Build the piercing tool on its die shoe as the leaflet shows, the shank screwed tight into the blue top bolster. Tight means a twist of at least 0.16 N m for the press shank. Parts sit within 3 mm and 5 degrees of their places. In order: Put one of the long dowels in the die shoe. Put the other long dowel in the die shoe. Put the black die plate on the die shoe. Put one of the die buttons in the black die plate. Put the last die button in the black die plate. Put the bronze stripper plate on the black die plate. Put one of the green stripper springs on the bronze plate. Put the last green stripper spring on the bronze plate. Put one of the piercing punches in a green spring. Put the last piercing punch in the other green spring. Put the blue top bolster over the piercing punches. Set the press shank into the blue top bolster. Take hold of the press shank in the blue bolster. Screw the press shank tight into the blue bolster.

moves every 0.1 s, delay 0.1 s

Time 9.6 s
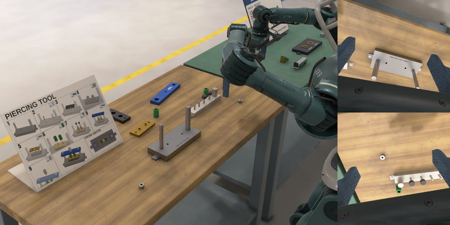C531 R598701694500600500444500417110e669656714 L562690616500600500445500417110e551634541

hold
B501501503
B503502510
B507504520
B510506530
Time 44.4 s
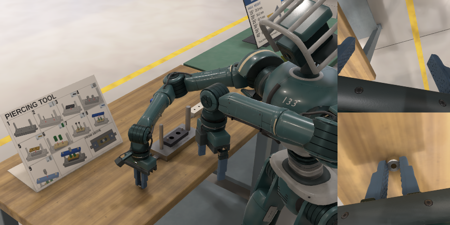C531 R478761564500600500422500563018e509693632 L532690502500600500536500407110e586634450

R506483505
R517478515
R528479525
R535485532
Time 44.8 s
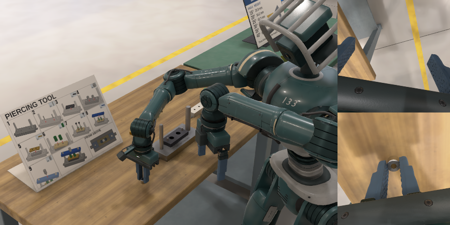C531 R481754567499600500422500563018e510691636 L532690502500600500536500407110e586634450

R538490536
R537492539
R535491542
R532491544
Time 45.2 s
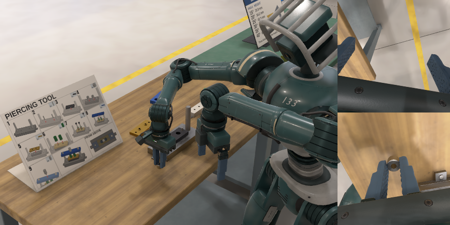C531 R496749581499600499422500563018e517687654 L532690502500600500536500407110e586634450

R528491546
R524491549
R518491551
R512491553
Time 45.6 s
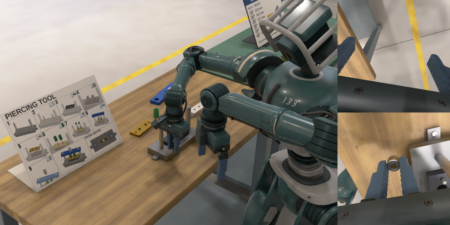C531 R509745600499600499422500563018e532681672 L532690502500600500536500407110e586634450

R506491553
R503491553
R502496551
R501504546e537487513
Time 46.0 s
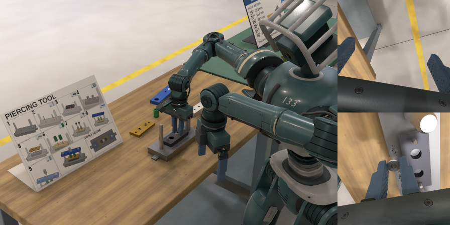C531 R512741623500600499422500563018e552672685 L532690502500600500536500407110e586634450

R501511534
R500514516501500500500
R500513504
hold
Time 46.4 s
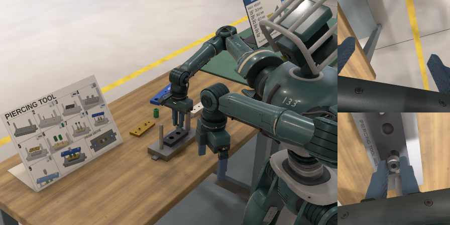C531 R513744637500600500422500563018e563668689 L532690502500600500536500407110e586634450

hold
R500500500
hold
R500502500
R501506500
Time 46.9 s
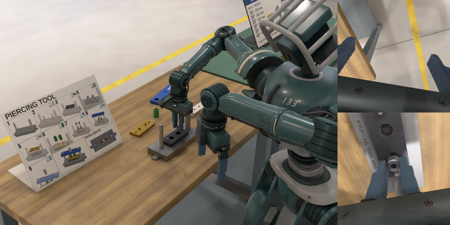C531 R513746637500600500422500563018e562668688 L532690502500600500536500407110e586634450

R501508500
R501508500
R500507500
R500506500
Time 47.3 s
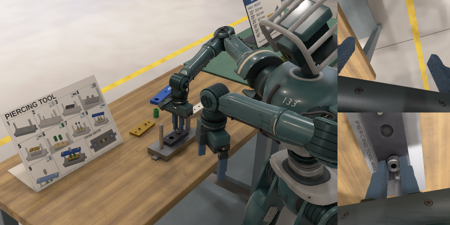C531 R513749637500600500422500563018e561669688 L532690502500600500536499407110e586634450

R500504500
hold
hold
hold
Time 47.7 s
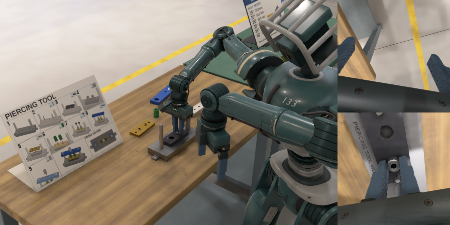C531 R513751637500600500422500563018e561669688 L532690502500600500536499407110e586634450

R500502500
R500503500500500500510
R500503500
hold
hold
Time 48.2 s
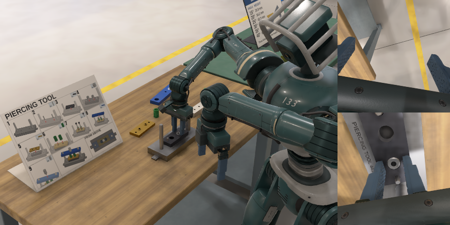C531 R513751637500600500422500563028e560669688 L532690502500600500536500407110e586634450

hold
hold
R500493500
R500483500
R500469500
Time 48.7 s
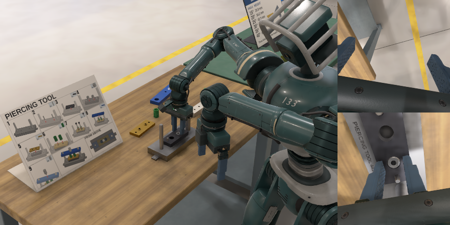C531 R513750637500600500422500563028e561669688 L532690502500600500536499407110e586634450

R500458500
R500452500
R501453500
R501465500e505503502
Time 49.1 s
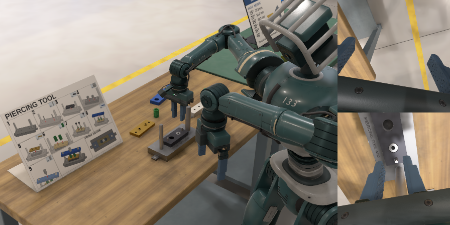C531 R513732637500600500422500563028e565667689 L532690502500600500536500407110e586634450

R500478500
R500490500
R500497500
hold
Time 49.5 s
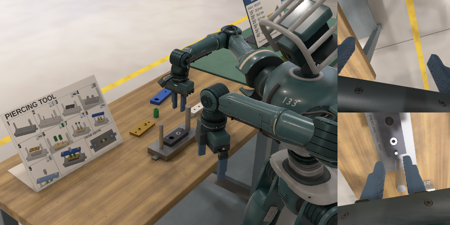C531 R513724637500600500422500563028e567668689 L532690502500600500536499407110e586634450

hold
B499500499
B492500495
B479500487
B463500477
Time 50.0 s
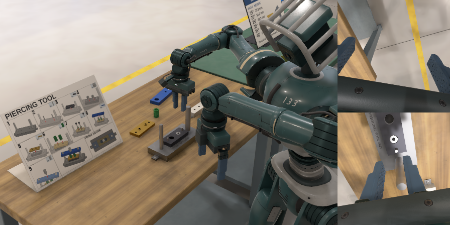C531 R515724638500600501423500563028e568668690 L532690503501600500535500406110e587634451

R503499502 B450500469
B443500464
B440500462
B442500463
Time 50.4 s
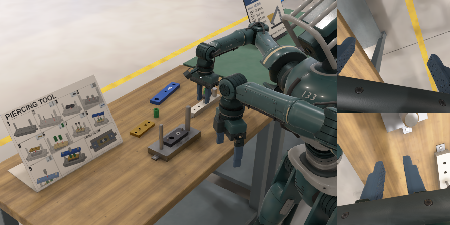C531 R543724655500600500429500570028e596668700 L548690519500600499526499403110e595634460

B448501468
B459501474
B472500482
hold
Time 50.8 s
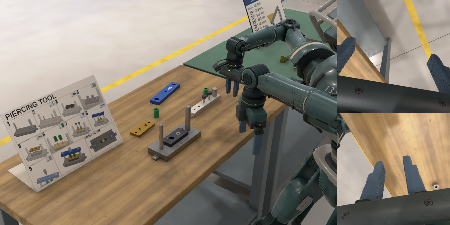C531 R571723668500600500435500576028e631668708 L564689532500600499517499402110e606634470

hold
hold
hold
hold
